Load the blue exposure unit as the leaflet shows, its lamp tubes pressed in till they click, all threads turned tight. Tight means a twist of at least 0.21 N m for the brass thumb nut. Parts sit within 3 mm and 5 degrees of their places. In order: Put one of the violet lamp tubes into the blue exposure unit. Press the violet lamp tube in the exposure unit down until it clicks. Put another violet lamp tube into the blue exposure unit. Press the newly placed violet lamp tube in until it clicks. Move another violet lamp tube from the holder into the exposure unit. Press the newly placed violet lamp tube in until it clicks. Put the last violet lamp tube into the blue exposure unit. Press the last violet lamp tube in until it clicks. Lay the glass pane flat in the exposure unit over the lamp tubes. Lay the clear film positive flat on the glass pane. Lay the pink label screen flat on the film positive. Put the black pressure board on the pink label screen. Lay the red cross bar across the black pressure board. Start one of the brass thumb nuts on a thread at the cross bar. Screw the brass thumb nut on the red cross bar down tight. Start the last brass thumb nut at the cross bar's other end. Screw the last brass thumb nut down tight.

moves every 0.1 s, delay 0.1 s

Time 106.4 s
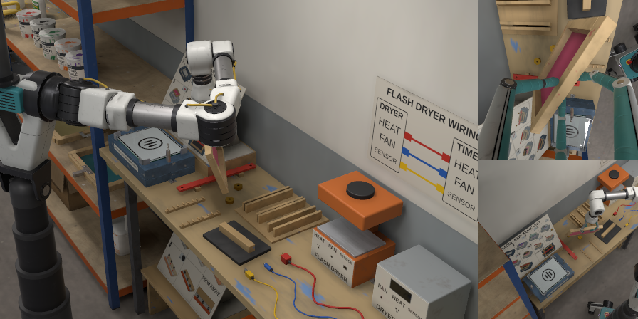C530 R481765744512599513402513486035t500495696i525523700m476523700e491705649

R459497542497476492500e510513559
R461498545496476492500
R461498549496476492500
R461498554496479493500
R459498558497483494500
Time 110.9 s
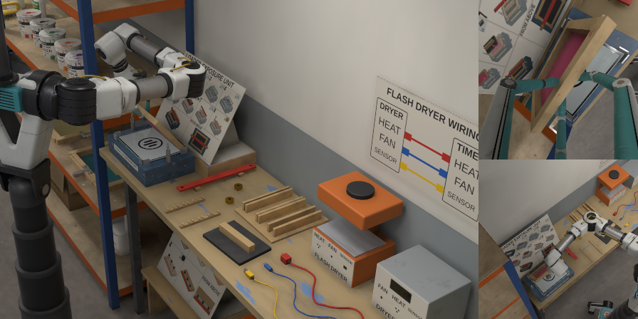C530 R424780813535591522424541449035t500495696i525523700m475523700e467716739

R494506497t500499500i501500500m499500500
R490511494t500498500i502500500m498500500
R486518491t500498499i503500499m497500499
R482525489t500498500i503501500m497501500
R481532488t500484501i510500499m491501499
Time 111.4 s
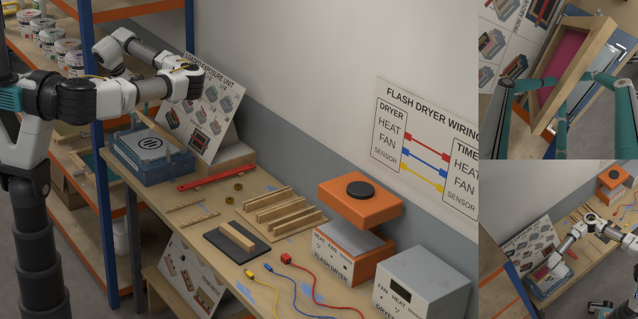C530 R421784811535591521424541449041t500492696i527525700m473525700e466718740

R481537488t500472503i514501500m486501500
R484540489t500470503i517503500m484502500
R487541491t500476501i516505500m482505500
R490539494t500486500i513504499
R492535495i509502499m490503499
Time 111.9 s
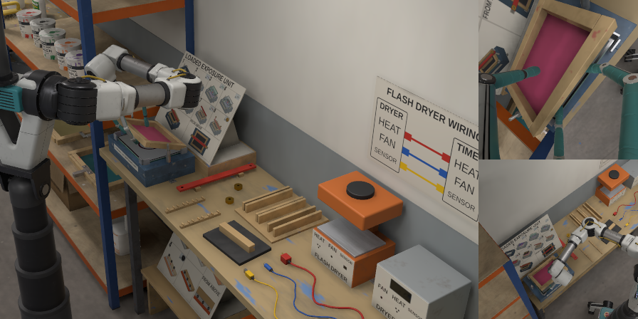C530 R415799807535591521424541449092t500455699i548530700m452529700e463726740

R493525496t500497500i506500499m498500499
R493516495i503499500m501499500
R493507496
R493503496m502498500
R493500496i499499500m502498500
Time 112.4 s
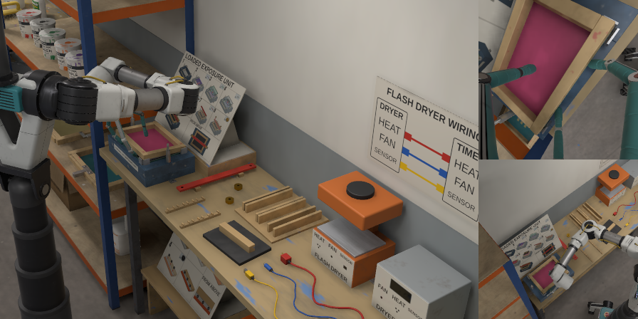C530 R413808805535591522424541449102t500451699i556531699m449530699e461732740

R492499495i497499500m501499500
R490497494i495498500m501499500
R490496494i494498500m502499500
R492496495i495498500m503498500
Ri495498500m504498500
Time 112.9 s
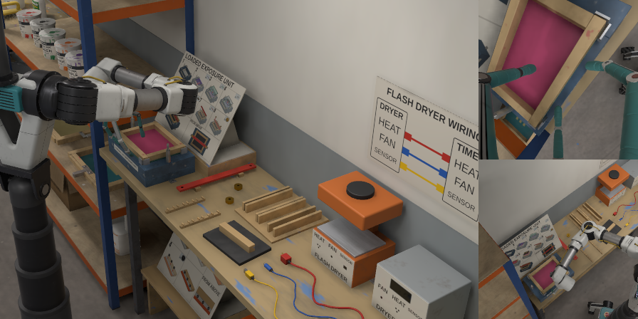C530 R410808803535591522424541449096t500451699i549528699m451528699e460732741

Ri496498500m504498500
Ri496498500m504498500
Ri496498500m504498500
hold
R499490499t500506500i496497500m504498500
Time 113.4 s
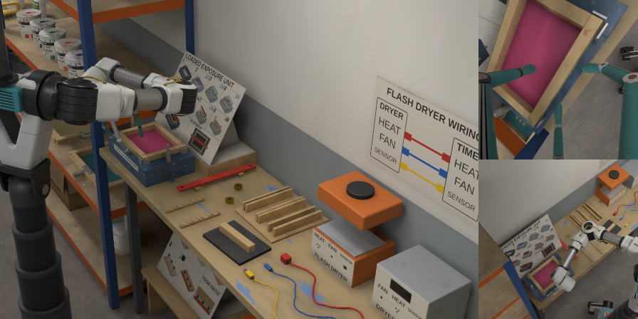C530 R410807803535591522424541449088t500451699i544526699m456525699e460732741

R499475499t500511500i492495500m508495500
R505459495t500512500i490494500m510494500e511477498
R515448489t500512500i490494500m510494500
R530450479499500501500t500505500i490494500m510494500
R545461469498500502500t500505500i496498500m504498500
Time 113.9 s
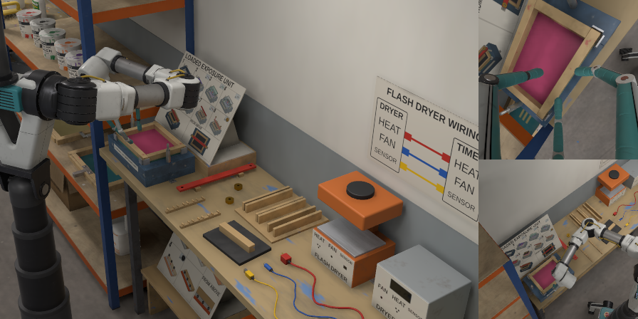C530 R412795801534591522424541449059t500466699i532518699m468518699e462727741

R555477462497499503500t500504500i496498500m504498500
R561490458497499504500t500504499i496498499m504497499
R562499456496499505500t500514496i481489495m520488495
R561503454496499505500t500501500i499500500m501499500
R560504453496499505500t500497502i504502502
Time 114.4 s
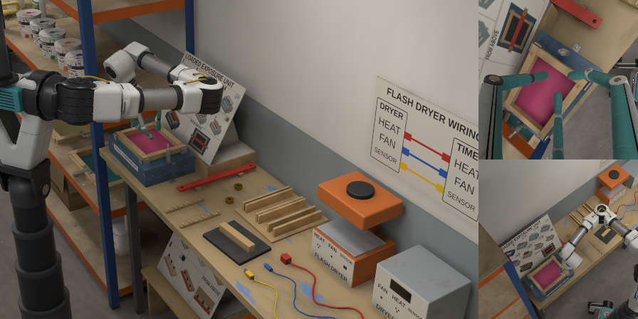C530 R434789786529594519423535447028t500478697i517510696m484509697e480721720

R557506450496499505500i509505503
R554506446496499505500
R550506443496498506500t500499500
R547507440495498506500
R544507438495498505500
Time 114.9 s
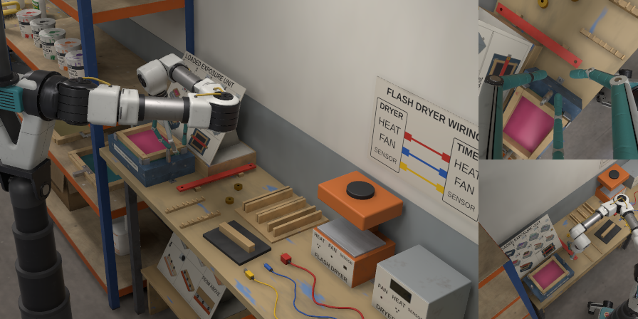C530 R456792766522597514421526444046t500471700i525515699m475514699e492717688

R541507436496499505500
R540507435496499505500
R539507434496499506500
R539507434496499506500
R539507435496499506500
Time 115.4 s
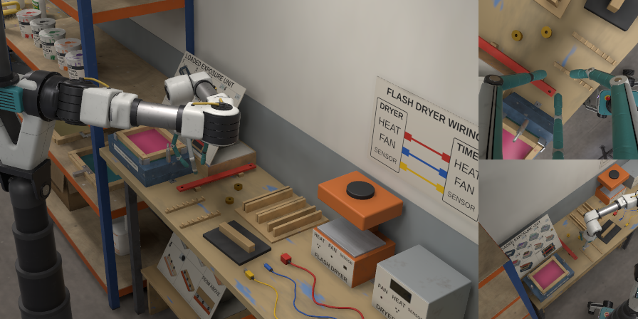C530 R473795740514599509421517441046t500470700i525515699m475514699e492709654

R539507435496499505500e476474434
R540507435496498505500e474477441
R539507434496498505500e472480445
R539508434497499506500
R539510434497499506500
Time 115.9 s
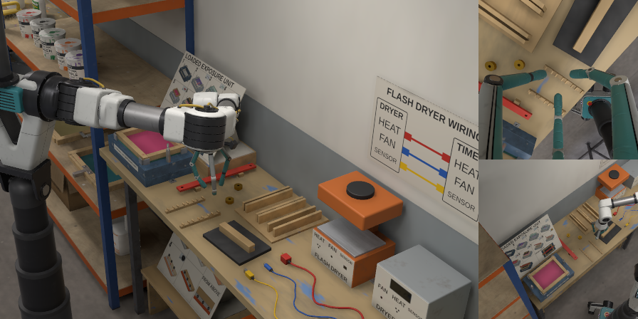C530 R489799715506600504421507439046t500470700i525515699m475514699e483700629

R538515437497499505500
R536521440
R529529450498499502500
R520534465
R510530480
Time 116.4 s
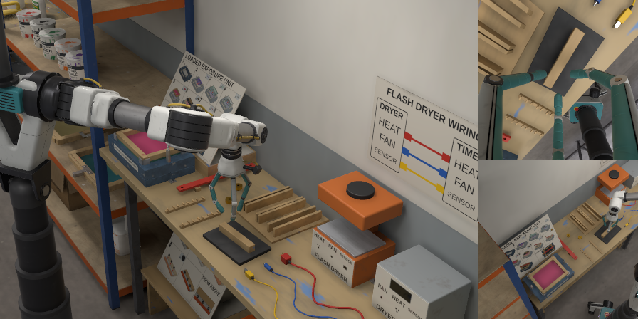C530 R503807691500600501422501438046t500470700i525515699m475514699e475693616

R504520491
hold
R499502499
hold
hold
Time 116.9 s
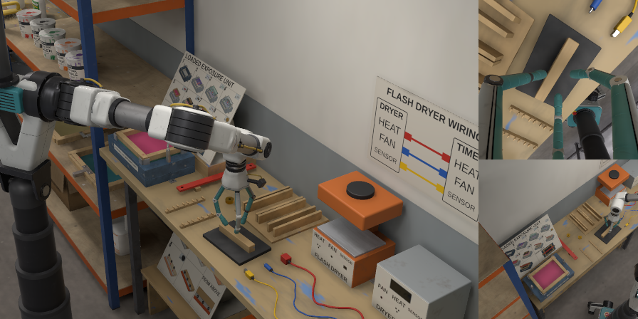C530 R505814688500600500422500437046t500470700i525515699m475514699e475693617

hold
hold
R499498501
R499499502
hold
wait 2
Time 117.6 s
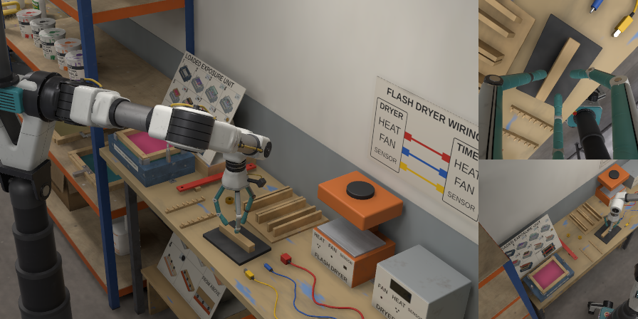C530 R505814688500600500422500437046t500470700i525515699m475514699e476693617

hold
R498505500e502506502
R498513500
R498520500
R498523500
R499522500
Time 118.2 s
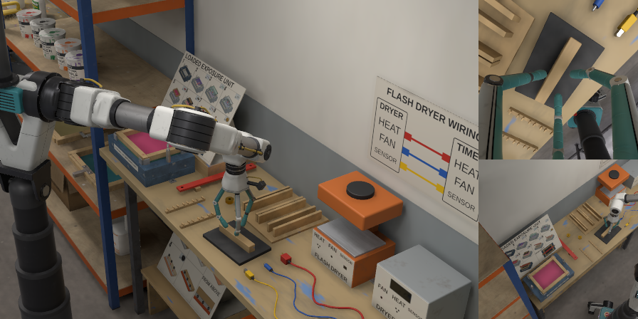C530 R505817688500600500422500437046t500470700i525515699m475514699e476695618

R499520500
R501514502
R502508503
R502503503
hold
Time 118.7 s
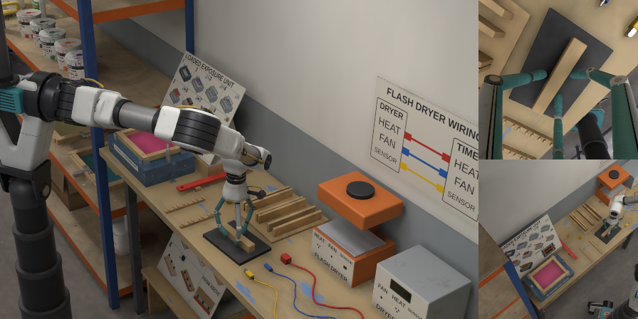C530 R505825688500600500422500437046t500470700i525515699m475514699e479697622

hold
hold
Rt500514500
Rt500512501
Rt500512500
Rt500514499
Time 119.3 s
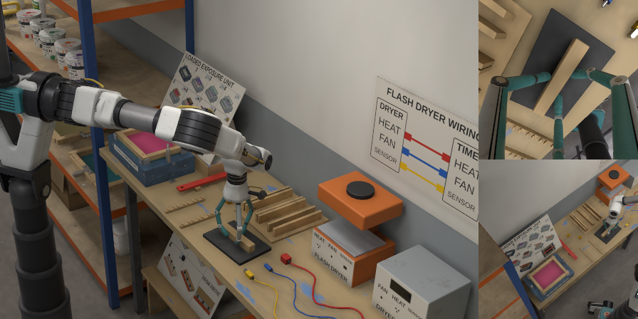C530 R506825689500600500422500437040t500481700i526515699m475515699e479697622

Rt500514498
Rt500515498
Rt500518495m500497500
Rt500521493
Rt500522491i499495500
